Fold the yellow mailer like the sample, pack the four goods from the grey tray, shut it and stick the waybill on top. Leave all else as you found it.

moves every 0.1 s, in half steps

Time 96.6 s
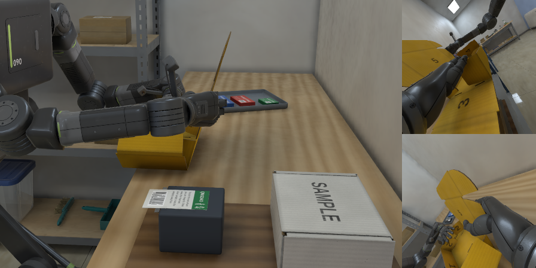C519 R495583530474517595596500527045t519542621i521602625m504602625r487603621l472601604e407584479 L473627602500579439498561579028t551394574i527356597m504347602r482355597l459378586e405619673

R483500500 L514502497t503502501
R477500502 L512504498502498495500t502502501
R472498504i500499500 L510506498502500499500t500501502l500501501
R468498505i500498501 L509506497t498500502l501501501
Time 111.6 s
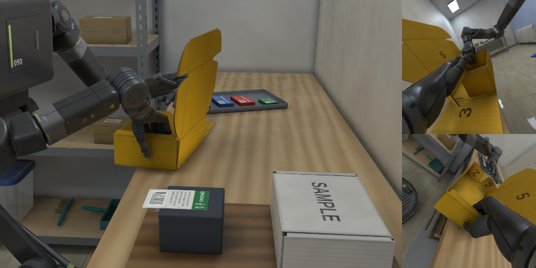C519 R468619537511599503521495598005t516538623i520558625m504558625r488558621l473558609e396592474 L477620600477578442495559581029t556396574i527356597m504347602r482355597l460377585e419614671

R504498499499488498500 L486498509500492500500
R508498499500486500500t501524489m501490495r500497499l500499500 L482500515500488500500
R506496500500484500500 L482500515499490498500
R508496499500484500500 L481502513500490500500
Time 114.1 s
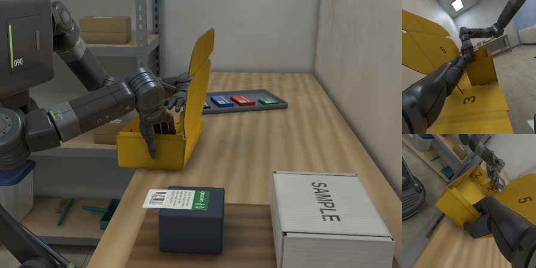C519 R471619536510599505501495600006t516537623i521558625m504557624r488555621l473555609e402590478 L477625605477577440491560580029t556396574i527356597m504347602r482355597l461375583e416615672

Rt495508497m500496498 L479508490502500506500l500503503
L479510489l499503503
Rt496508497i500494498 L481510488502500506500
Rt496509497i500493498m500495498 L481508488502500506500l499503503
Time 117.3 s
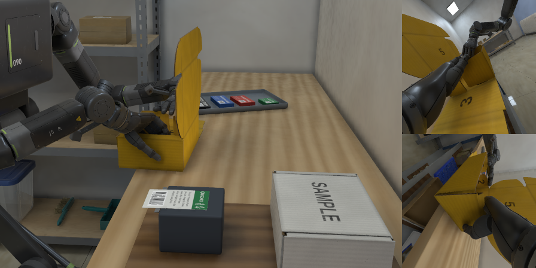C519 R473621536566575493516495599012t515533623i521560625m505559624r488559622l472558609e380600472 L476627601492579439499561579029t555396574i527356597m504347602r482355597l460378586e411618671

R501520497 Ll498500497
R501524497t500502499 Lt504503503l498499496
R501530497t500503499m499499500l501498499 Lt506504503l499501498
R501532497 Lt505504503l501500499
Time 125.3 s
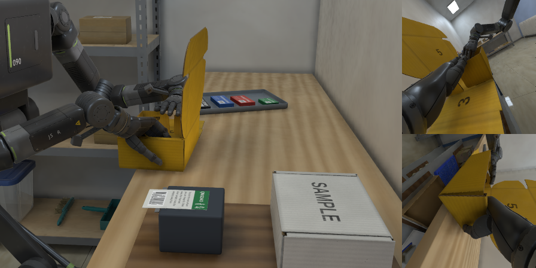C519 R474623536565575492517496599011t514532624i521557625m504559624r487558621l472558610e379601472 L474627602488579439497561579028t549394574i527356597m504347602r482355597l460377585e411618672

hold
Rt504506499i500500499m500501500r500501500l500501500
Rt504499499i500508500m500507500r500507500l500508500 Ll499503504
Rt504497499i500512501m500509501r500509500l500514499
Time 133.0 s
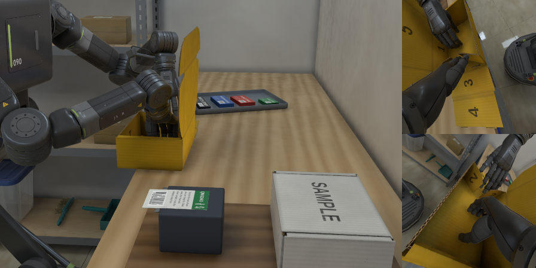C519 R471626558501600500511500599063t515508625i521585625m504586625r487586621l473588609e410594491 L470618613494596526481474594029t555396574i527356597m504347602r482355597l460377585e432597682

Rt500509499i500495500m500497500 L499500434499454498500t499500500
Rt500515499i500492500m500496500 L501500438500448500500t501500500
Rt500518499i500491500m500495500 L500500442500446500500
Rt500514499i500493500m500497500 L502498448500444500500
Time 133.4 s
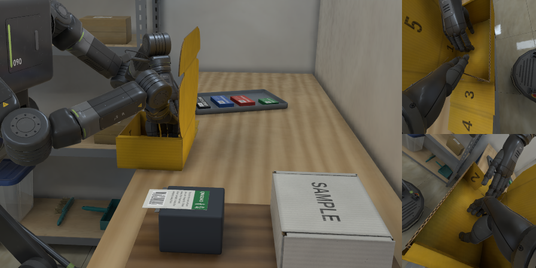C519 R471626558501600500511500599056t516512625i521584626m504583625r487586621l473588609e410594491 L469618602487596523452474584029t556396574i526356597m504347602r483356598l460377585e436602672

R497522497t500507500i500496500m500499500 L503498461500454500500i501500500l500501501e510510464
Rt500501500i500499500m500502500 L504498477e508502482
Rt500498500 L498488507497502497500l500499500e502484523
Rt500496500i500501500m500502500 L488468538492526495500r496497496e491470563
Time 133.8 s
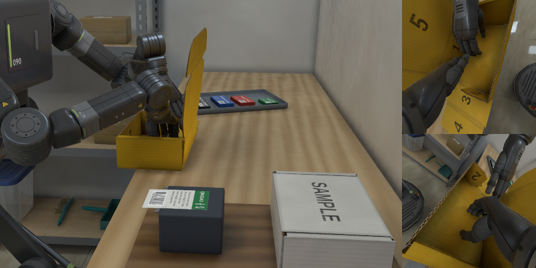C519 R471626558501600500511500599052t516516624i521583625m504583625r487586621l473588609e410594491 L469617597483597519437474573029t556396574i527356597m504347602r484357600l460378585e437602668

Rm500502500 L479452571481544490500r497497496e462464601
Rt499495500 L477450594469554486500r498498497e422470624
L478464602462550484500l500499499e388474630
Ri500502500 L478482597460540485500r500500501e370476616
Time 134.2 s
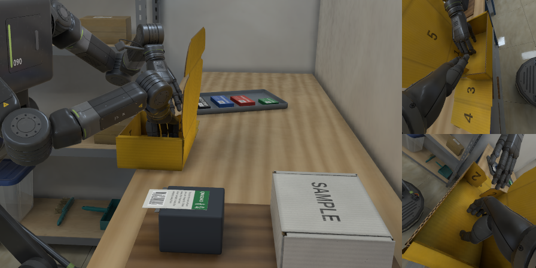C519 R471626558501600501510499599053t516515624i521582625m504584625r487586621l473588609e410594491 L466609612496600506460493592029t556396574i527356597m504347602r481354595l460376585e425597689

Rt499495500 L480498590461530487500r501501502e364496582
L477508589459524487500e358520548
Rt499495501 L474518597455520489500e352542514
L471526602453518487500e362550489
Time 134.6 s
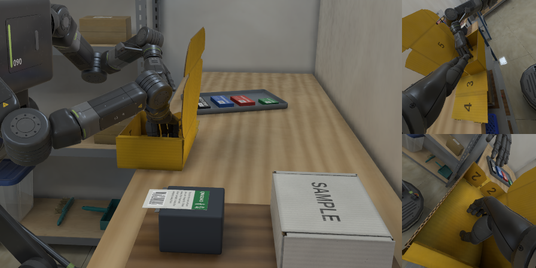C519 R471626558501600501511499599054t516514623i521582625m504584625r487586621l473588609e410594491 L461610628504598478478522595029t556396574i527356597m504347602r482355598l460376584e399599700

L478522578465512492500
Ri500503500m500501500 L488514538483506495500
hold
hold
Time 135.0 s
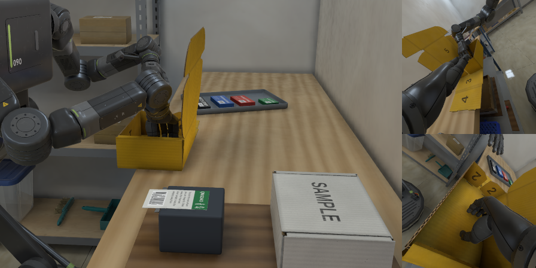C519 R471626558501600500511500599054t515515624i521582625m504584625r487586621l473588609e410594491 L458612638507593463484538591029t556396574i527356597m504347602r482355598l460376584e386604697

hold
hold
L465538509496490499500
L428578518489480498500
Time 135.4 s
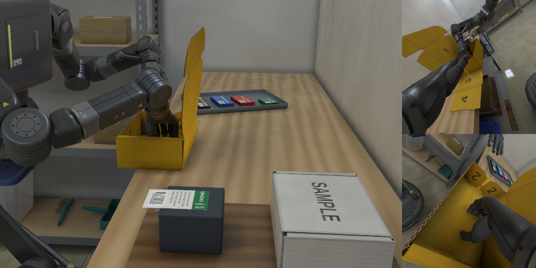C519 R471626558501600500511500599054t515515624i521582625m504584625r487586621l473588609e410594491 L457614638507592463483538591029t556396574i527356597m504347602r482355597l460376584e384605697

L400606524486472497500
L404606518485472495500
L424612502480472492500
L450618484475470490500
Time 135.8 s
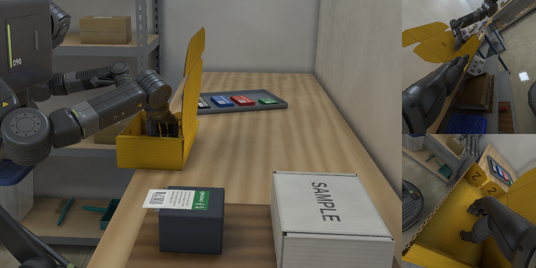C519 R471626558501600500511500599054t515515624i521582625m504585625r487586621l473588609e410594491 L439634641518587455469549582029t556396574i527356597m504347602r482355597l460376584e351611680

L475618467472470487500e432514408
L498606458472474487500e466506447
L532574460479480490500e506510487
L562532467489486493500e536522500
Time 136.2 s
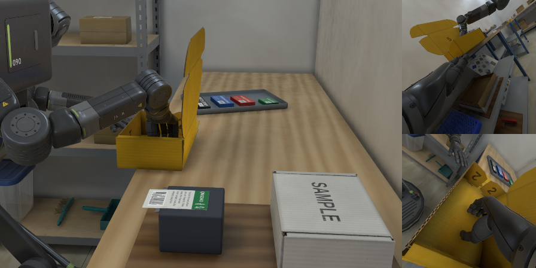C519 R471626558501600500511500599054t515515624i521582625m504585625r487586621l473588609e410594491 L438654634533576444460565565029t556396574i527356597m504347602r482355598l460376584e343613667

L568482477499494498500
L548450487506500504500
L525422493514508508500
L511410494523514511500
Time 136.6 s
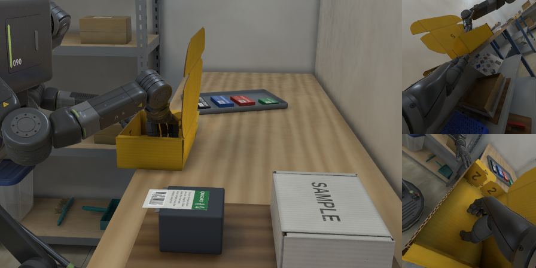C519 R471626558501600500511500599054t515515624i521582625m504585625r487586621l473588609e410594491 L448647632533578446459563566028t556396574i527356597m505349604r482355598l460376584e350614672

L509404490533526515500
L512404481541536519500
L520408467546544520500
L527420458540546515500m500496495
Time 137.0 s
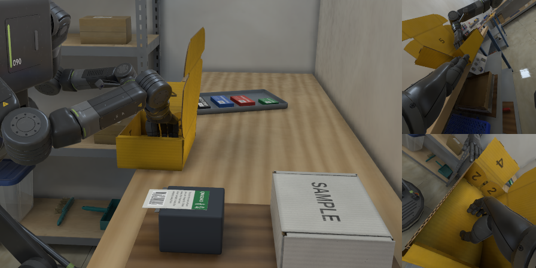C519 R471626558501600500511500599054t515514624i521582625m504584625r487586621l473588609e410594491 L449630630514592463469540586028t556396574i527356597m503350606r482355598l460376584e367605694

L541440472522536509500m501496495
L555460493503522501500m501495494
L567468503487514498500m501496495
L572466499480512497500m501496496
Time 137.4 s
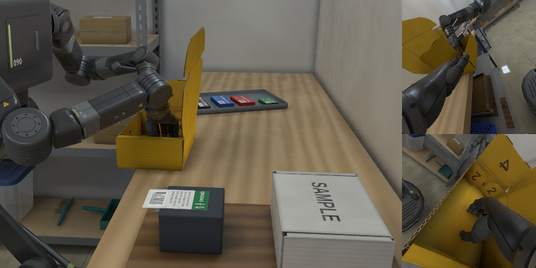C519 R471626558501600500510500599054t515514624i521582625m504584625r487586621l473588609e410594491 L458621627505595468485532593029t556396574i527356597m504346601r482355597l460376584e389600700

L575458490476514498500
L572458480475516496500
L550468484482512498500m500498498
L524486489
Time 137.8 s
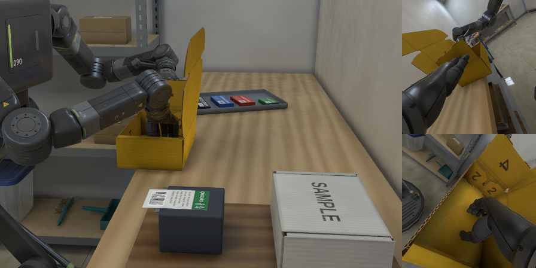C519 R471626558501600500511500599054t515514624i521582625m504584625r487586621l473588609e410594491 L470614625503589454494546588031t556396574i527356597m505343599r482355597l460376584e403602696

Lm499500499
hold
Lm499501500
Lm500500499
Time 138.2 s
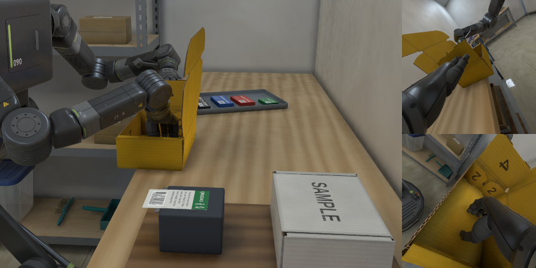C519 R471626558501600500511500599054t515514624i521582625m504584625r487586621l473588609e410594491 L471614624503588453494547588030t556396574i527356597m504346602r482355597l460376584e403602696

Lm500499497
L499502498m500499498
Lm500498496
Lm500498495
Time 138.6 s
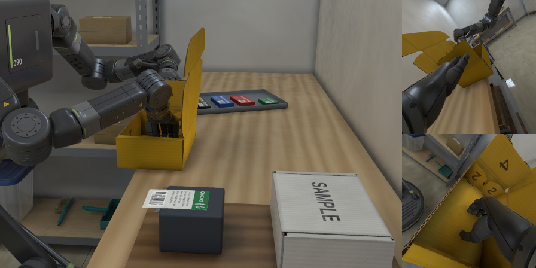C519 R471626558501600500510500599054t515514624i521582625m504584625r487586621l473588609e410594491 L471614624503588453494547588029t556396574i527356597m504348604r482355597l460376584e403603696

hold
Lm501497494
Lm501497494
Lt503502501i499502502m500502504l500500499
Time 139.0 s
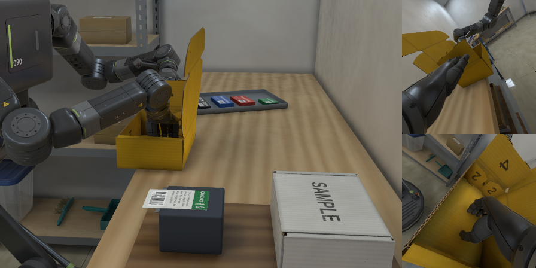C519 R471626558501600500510500599054t515514624i521582625m504584625r487586621l473588609e410594491 L471614624503588453494547588030t556396574i527356597m504345598r482355597l460376584e403603696

Lt518519511i498510510m500503505r501502502
Lt521547530i496520518m500523520r502510510l502503504
Lt500575543i495527521m500531521r503518516l505507508
Lt458590540i496527517m500539518r504528519l509514514
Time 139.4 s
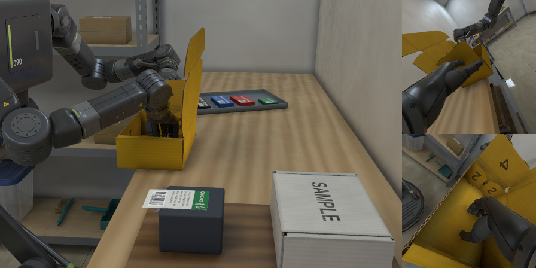C519 R471626558501600500511500599054t515514624i521582625m504584625r487586621l473588609e410594491 L471614624503588453494547588052t576438602i523375614m504365616r484364607l462380589e403603696

Lt442573522i498517509m500527509l509515513
Lt458541505i499510504m500517504r502516507
Lt476519497i500504502m500510502r501510503
Lm500507501l501502502
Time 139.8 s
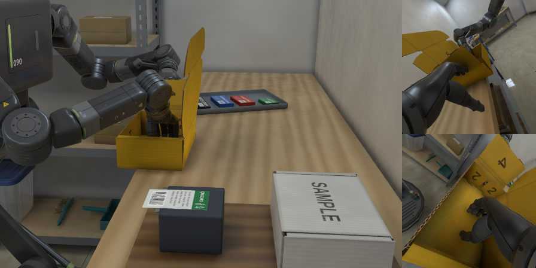C519 R471626558501600500510500599054t515514624i521582625m504584625r487586621l473588609e410594491 L471614624503588453494547588096t521508624i521394624m504394625r487389621l471395601e403603696

Lt496500499i500503501m500503500r500504501
Lt500491502i500502501r500503501l501502501
Lt501486503l501502501
Lt501487503i500502501r500502500l501502501
